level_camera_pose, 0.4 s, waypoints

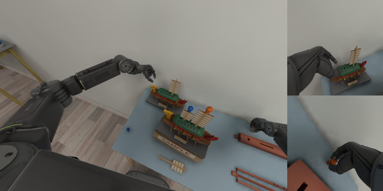R 658 680 277, 23 97 -8, 33 0 94, 15, tips 13 23 104, 20 50 105, 5 51 105, -8 34 55, -18 33 49. L 52 465 480, 54 81 -24, -47 5 -88, 11, tips 13 -22 104, 13 -56 105, 5 -37 62, -8 -34 55, -18 -33 50. Base. Head 15 52. Camera 714, 0 79 61, 100 0 0
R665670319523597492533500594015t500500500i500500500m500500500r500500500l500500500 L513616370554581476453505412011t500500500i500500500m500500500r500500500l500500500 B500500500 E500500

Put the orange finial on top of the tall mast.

R664665319523597492533500594000t501513496i499494498m500494498r500500497l501500497 Lm500501500
